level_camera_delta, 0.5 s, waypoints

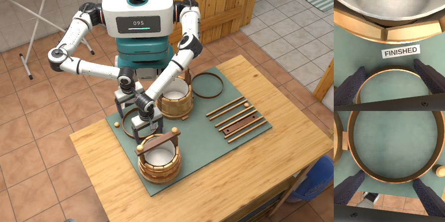R -202 1254 910, 0 100 0, -86 0 -51, 112. L -113 1254 760, 0 100 0, -86 0 -51, 112. Base. Camera 1282, -2 81 58, 100 2 0

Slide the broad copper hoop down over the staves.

R507499490500502500500 L494499511500500500500 B500500500
